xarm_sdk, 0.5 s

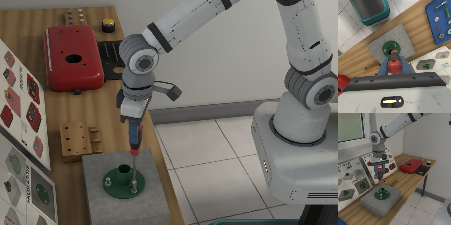R 536 168 275, -1 0 -100, 27 96 0, 31. Base. Camera 573 1061 1065, -10 -77 -63, -100 6 7
arm.set_servo_cartesian([536.1, 167.5, 275.5, 180.0, -0.4, 164.3])
arm.set_gripper_position(242)
base.move(0.0, 0.0, 0.0)

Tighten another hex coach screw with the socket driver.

arm.set_servo_cartesian([535.5, 166.5, 270.0, 179.9, -0.5, 127.9])
arm.set_gripper_position(0)
base.move(0.2, 0.0, 0.0)
